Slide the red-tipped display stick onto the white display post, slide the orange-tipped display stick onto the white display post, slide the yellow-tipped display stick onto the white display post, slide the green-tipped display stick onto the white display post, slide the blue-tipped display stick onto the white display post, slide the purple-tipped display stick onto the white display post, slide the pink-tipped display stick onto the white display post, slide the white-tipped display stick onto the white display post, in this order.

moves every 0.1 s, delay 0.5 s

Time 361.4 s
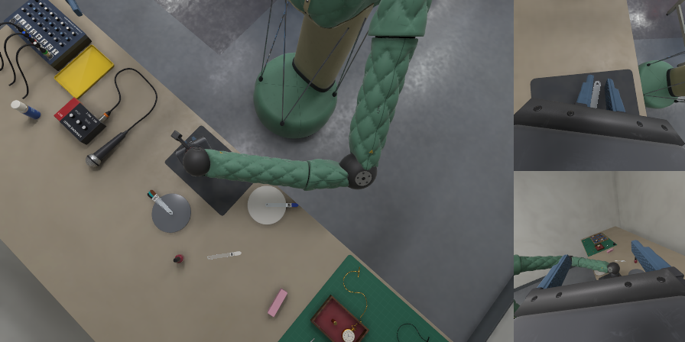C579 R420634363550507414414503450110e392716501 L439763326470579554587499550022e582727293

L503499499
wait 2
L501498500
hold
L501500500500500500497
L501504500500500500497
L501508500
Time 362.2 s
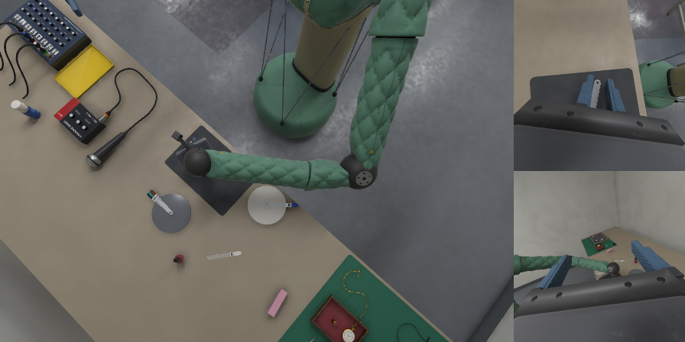C579 R420634363551507414414503449110e392716501 L439763325470579554587499550022e582727293

L501508500
L501505500500499501500
hold
L502501500
L502501500499500499481
hold
L502501500500500500500
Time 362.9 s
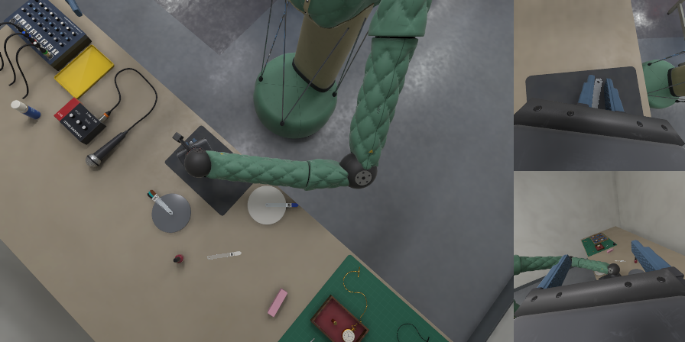C579 R420634363551507414414503450110e392716501 L439766325470579554587499550019e582728294

hold
hold
hold
L501495501
L502490501
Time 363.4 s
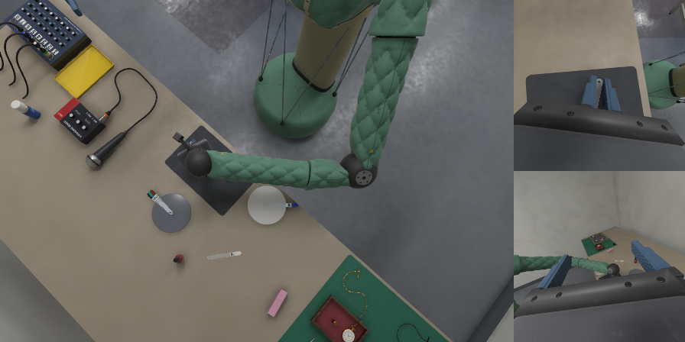C579 R420634363551507414414503450110e392716501 L439766325469579553586500551012e583728294

L503489504
L506493507
R502498501 L508497512
L509499514
L508501513
L506502509
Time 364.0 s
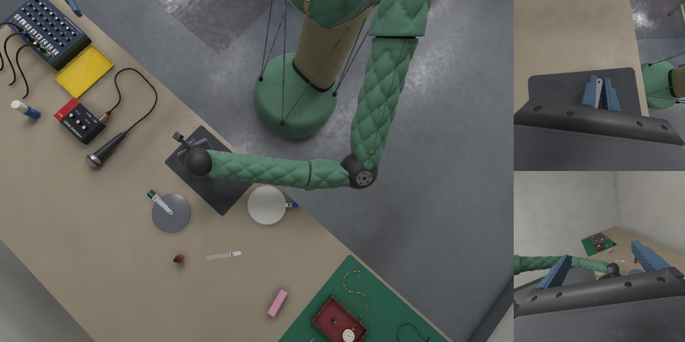C579 R420634363551507414414503450110e392716501 L439764325469579553586500551012e583728293

L504504506
L502505502
L501504500
L501501500
hold
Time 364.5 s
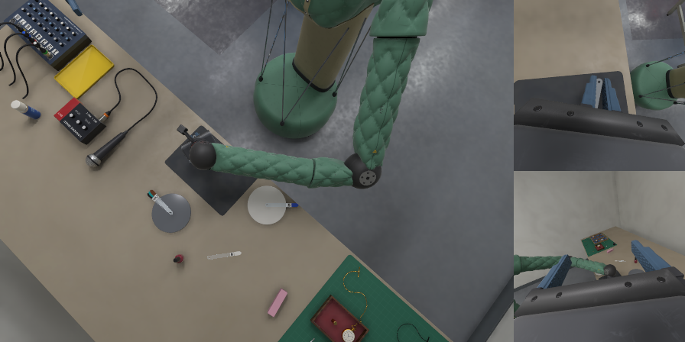C579 R420634363551507414414503450110e392716501 L442764331469579553586500551012e586728293

hold
hold
L501499500500500500510
L501499500500500500508
hold
hold
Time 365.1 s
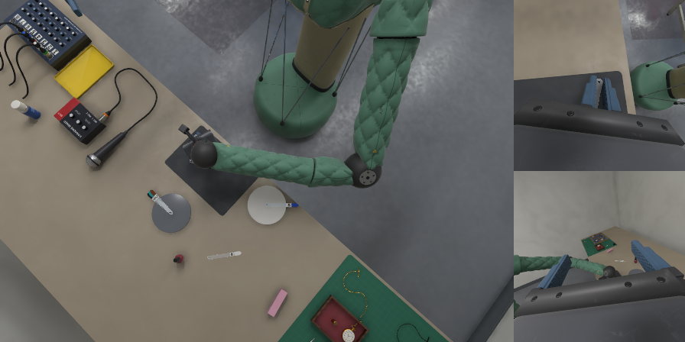C579 R420634363551507414414503450110e392716501 L443766332469579553586500551012e586729294

L501493497500497500500
L500484492500492500500
L498481485500485500500
L497486477500477500500
L497493472500472501503
L496497470500471501500
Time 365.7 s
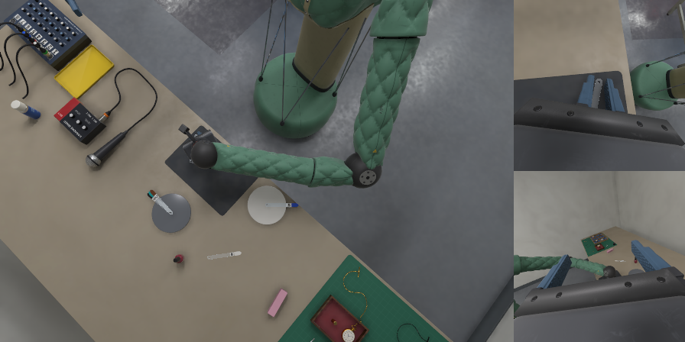C579 R420634363551507414414503450110e392716501 L443766332469579553586500551020e586729294

L496498471500471501500
L496499474500473501500
L497501477500477501500
L498502481500481501500
L499504488500487500500
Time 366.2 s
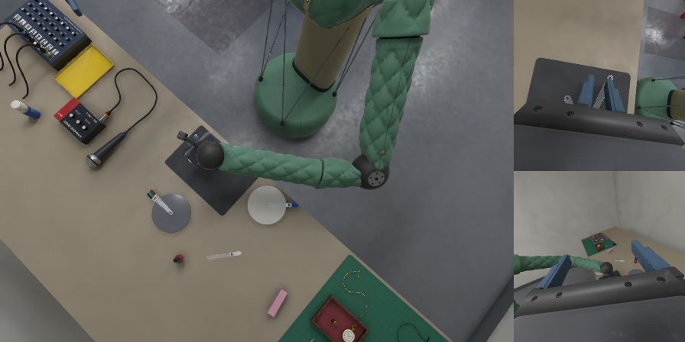C579 R420634363551507414414503450110e392716501 L442760323454579541566500575024e593728293

L500505494
L501504499499498500500
L501502501
hold
hold
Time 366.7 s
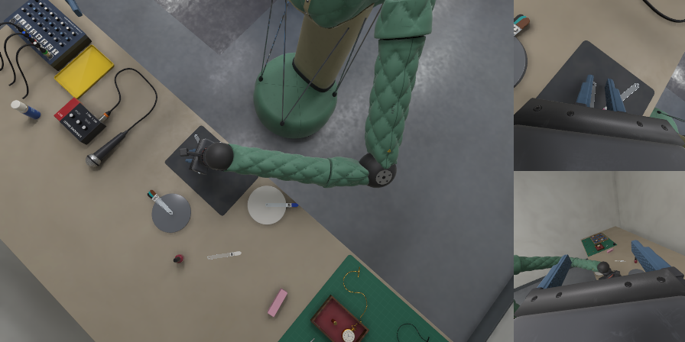C579 R420634363551507414414503450110e392716501 L440761310440578517527500596023e598731295

hold
hold
hold
hold
L500499501
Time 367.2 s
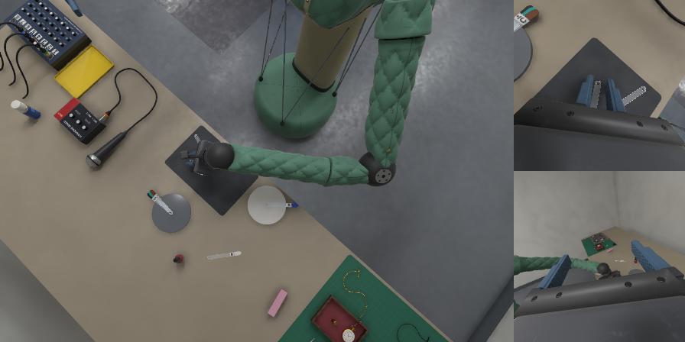C579 R420634363551507414414503450110e392716501 L439763308439578513521500598023e599732296

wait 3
L501503500500500500497
L501507500
L501508500
L501506500
hold
hold
L501501501500500500480
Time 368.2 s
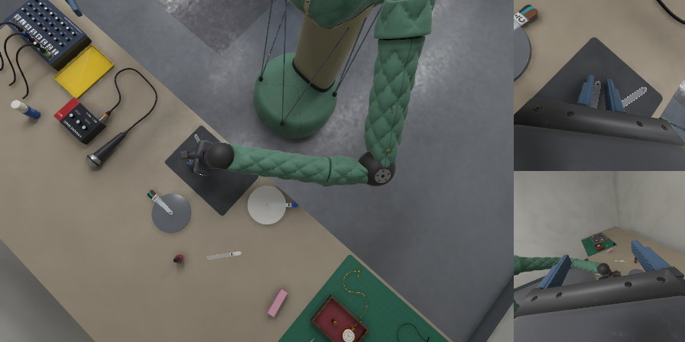C579 R420634363551507414414503450110e392716501 L439764308439578513521500598021e598732296

hold
hold
hold
hold
hold
L501495499500499500500
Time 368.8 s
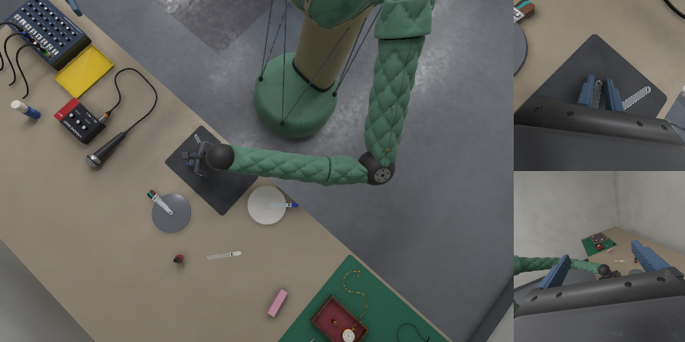C579 R420634363551507414414503450110e392716501 L439766308439578513521500598020e599733297

L503488498
L510476495
L520470490500499500500
L533475482500498500500
L542485476500497500500
L548492472500496500500
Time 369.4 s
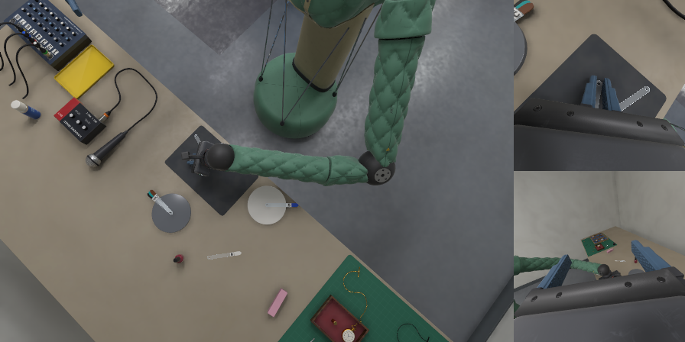C579 R420634363551507414414503450110e392716501 L439766308439578513521500598012e599733297

L549497472500496500500
L548499472500496500500
L548499472500496500500
L548499472500497500500
L548499473500497500500
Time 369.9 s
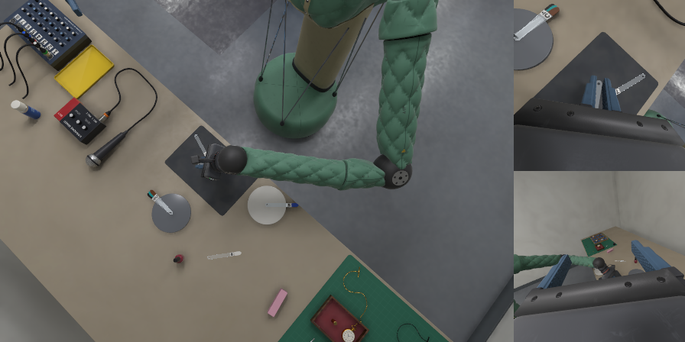C579 R420634363551507414414503450110e392716501 L451755301439578511518500598012e611726293

L548499472500496500500
L547499473500496500500
L545499474500497500500
L544500475500497500500
L537502480500497500500
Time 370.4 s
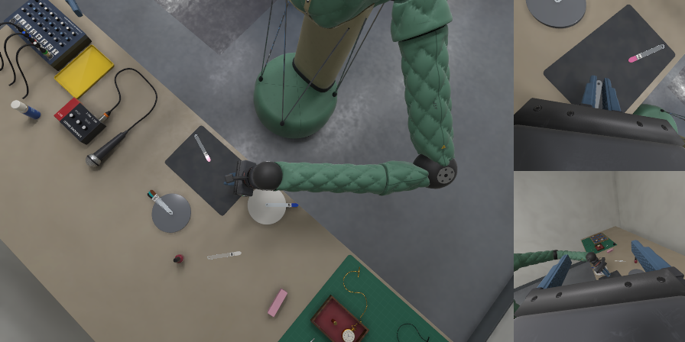C579 R421634363551507414414503450110e392716501 L477755286438578507511500599012e637713292

L528504485500498500500
L516506491
L507507497
L501504501
hold
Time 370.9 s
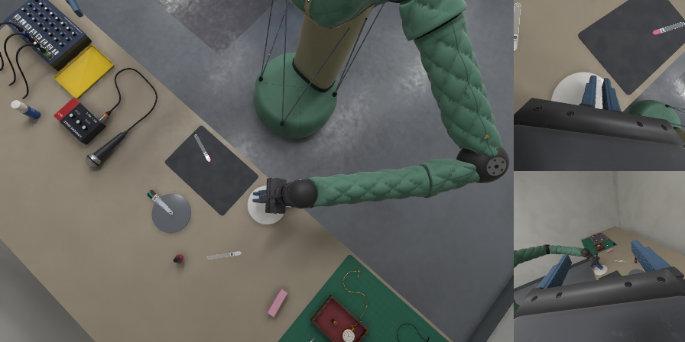C579 R421634362551507414414503450110e392716501 L501755272437578503504500600012e659695294

hold
L500498502500499500500
hold
L500498501
hold
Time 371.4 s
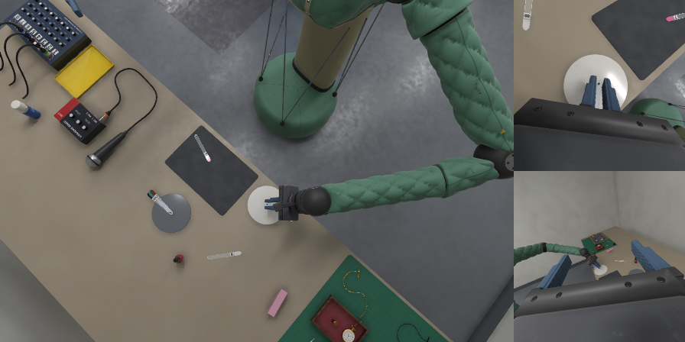C579 R421634362551507414414503450110e392716501 L509759267437578502503500600012e664690296

hold
hold
L499498502
hold
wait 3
L501500502
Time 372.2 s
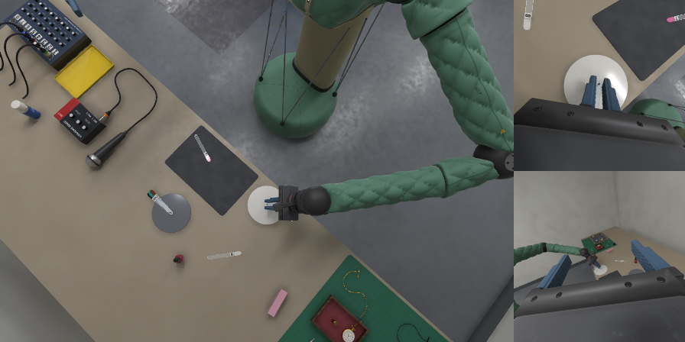C579 R421634362551507414414503450110e392716501 L509758267437578501502500600012e664690296

L500501502
L500502502
L500502501
L500503501
L500504501
L501504501
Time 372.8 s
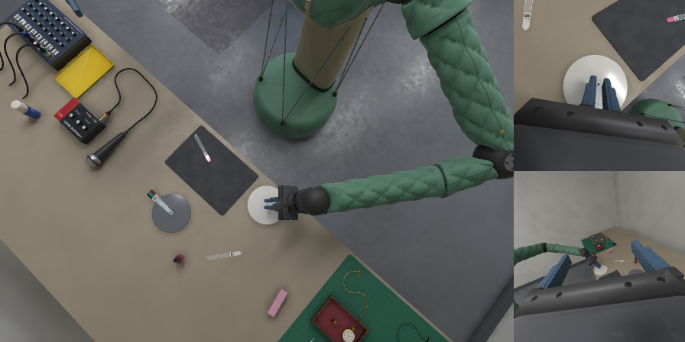C579 R421634362551507414414503450110e392716501 L509759268437578501502500600012e664690296

L501504501
L501504502
L500503502
hold
hold
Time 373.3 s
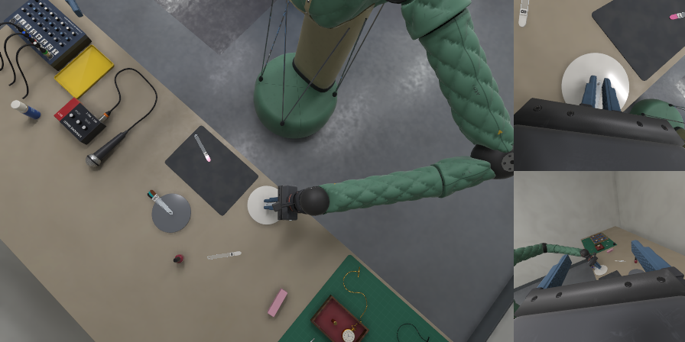C579 R421634362551507414414503450110e392716501 L509761267437578501502500600012e664692296

hold
L501498501499500500510
hold
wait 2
L500497501
L500493501
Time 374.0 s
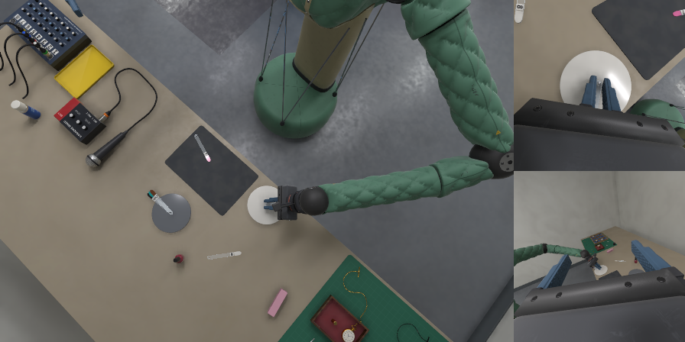C579 R421634362551507414414503450110e392716501 L509763268437578501502500600012e664693296

L500489501
L500485501
L494484507500503500500
L485485517500507500500
L474489527500511500500
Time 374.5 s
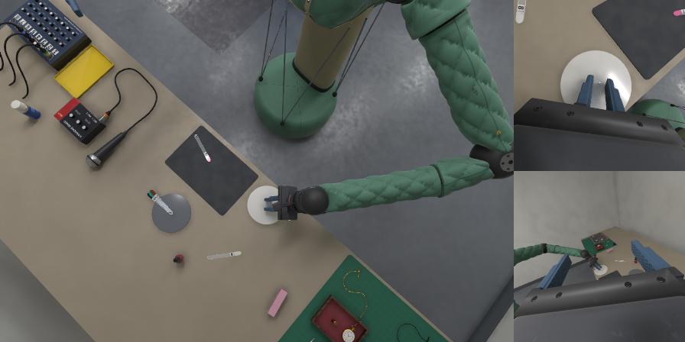C579 R421634362551507414414503450110e392716501 L509763268437578501502500600022e664693296

L465494535500515499500
L460497540500518499500
L460498541500518500500
L461497540500517500500
L461498541500517500500
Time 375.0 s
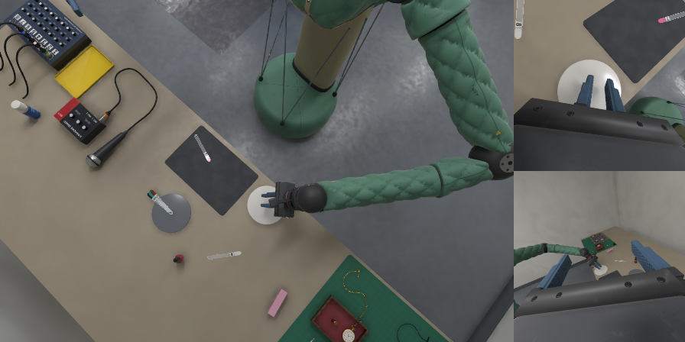C579 R421634362551507414414503450110e392716501 L505756272438578505508500600022e662692295

L461498541500518500500
L461499542500518500500
L461498541500517499500
L461498540499517499500
L462498539499517500500
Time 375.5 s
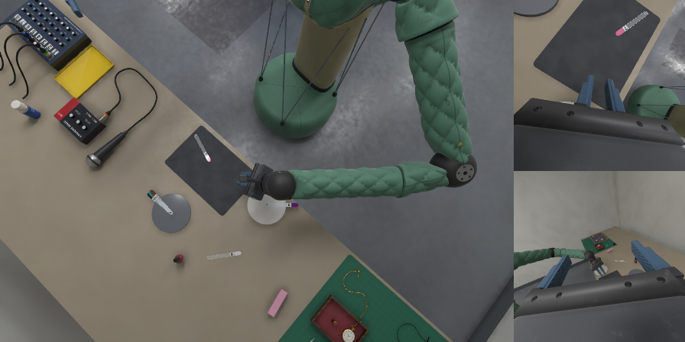C579 R421634362551507414414503449110e392716501 L486756290442579522536500593022e644708292

L461498540500518500500
L463499539500517500500
L464502538500517500500
L470507532500514500500
L478511524500510500500
